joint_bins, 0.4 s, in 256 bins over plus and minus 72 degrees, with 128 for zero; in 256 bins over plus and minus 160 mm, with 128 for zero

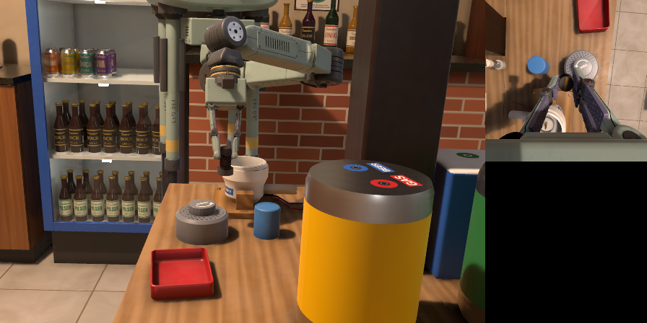R joints -42 98 76 107 -84 -89 124, 770 -119 171, 37 -7 -93, -18 -98 0, 22. Torso joints 583. Camera 1733 -359 427, -93 27 -27, 27 96 3

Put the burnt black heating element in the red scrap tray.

154 127 135 89 132 135 148 30 129
